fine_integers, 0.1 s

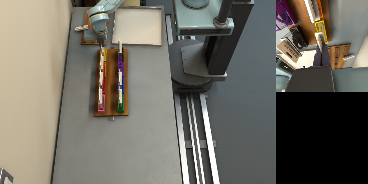R 586 401 114, 1 0 -100, 100 0 1, 2. Base. Camera 434 1413 1281, -1 -53 -85, -100 2 0
58601,40129,11368,22119,22219,34,176,0,0,0

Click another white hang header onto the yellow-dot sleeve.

58597,39932,10868,22106,22204,-4,0,-5,24,-1
